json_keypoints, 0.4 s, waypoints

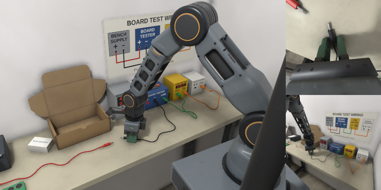R 421 223 13, 4 6 -100, 83 -55 0, 21. Base. Camera -222 485 623, 77 -37 -51, -43 -90 0
{"arm": {"points": [415.7, 214.9, 133.0, 403.7, 234.0, 13.4, 437.7, 211.4, 13.4]}, "base": [0.0, 0.0, 0.000]}

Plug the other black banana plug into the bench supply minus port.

{"arm": {"points": [415.3, 214.9, 132.3, 412.0, 228.2, 12.7, 428.7, 217.2, 12.7]}}
